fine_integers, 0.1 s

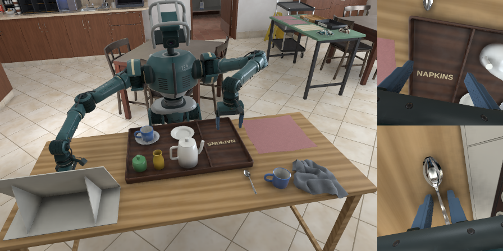R 540 -529 13, 1 1 -100, 100 -3 1, 26. L 500 207 200, -1 0 -100, -8 -100 0, 93. Base. Camera 1436 -107 863, -82 11 -56, 16 99 -4
53966,-52925,1317,-22560,-21841,-241,2630,50045,20729,19981,-31373,1331,170,9314,0,0,0

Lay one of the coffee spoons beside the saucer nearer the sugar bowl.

53970,-52928,1101,-22561,-21837,-236,2630,50044,20732,19981,-31373,1330,169,9314,-21,2,0
